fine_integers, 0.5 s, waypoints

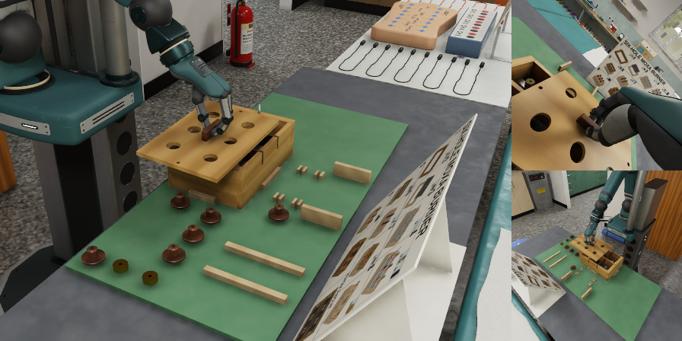R 57 481 158, 0 0 -100, 3 100 0, 6, tips 16 38 124, 24 59 125, 7 59 125. Base. Camera 892 969 664, -77 -36 -53, -44 90 3
5750,48119,15834,417,31400,-25,614,1574,3797,12409,2434,5900,12488,708,5922,12495,0,0,0

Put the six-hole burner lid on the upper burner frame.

5825,48110,15903,442,31387,-20,0,1829,6189,11334,2174,4628,11993,571,4641,11898,-9250,-5,21
